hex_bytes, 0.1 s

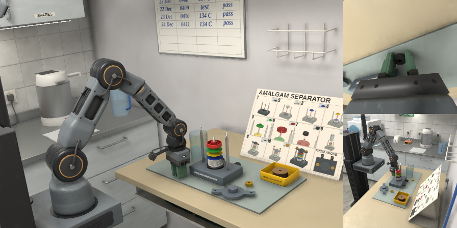R -27 665 1385, 0 100 0, -52 0 86, 26. Base. Camera 690, -3 29 96, 100 9 0

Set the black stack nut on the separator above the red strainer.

8077DF7337FE801657D39800800800
